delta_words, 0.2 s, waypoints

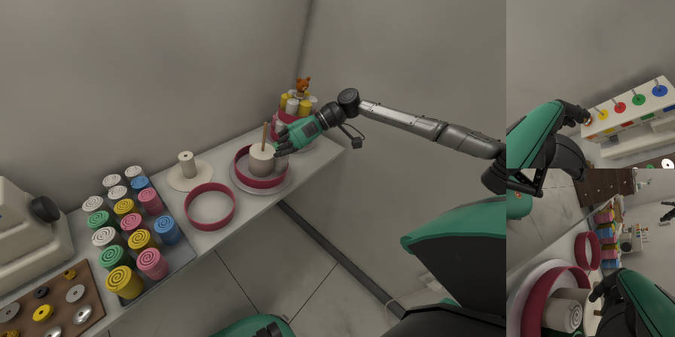R 116 391 467, -43 80 42, -70 -1 -71, 31, tips 15 15 124, 15 78 125, 6 43 71, -10 41 63, -21 40 57. L -502 173 18, 0 100 1, 81 1 -58, 96, tips 15 12 123, 21 -106 124, 4 -106 125, -13 -107 122, -28 -104 102. Base. Head -24 39. Camera 513, 4 72 70, 100 -5 0

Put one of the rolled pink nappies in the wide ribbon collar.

R left 45 up 4 near 20 tipnear 2 cw 6 tipright 2 open 5t500497500i500504500m500500502r500500501l500499502 L right 0 B500500500
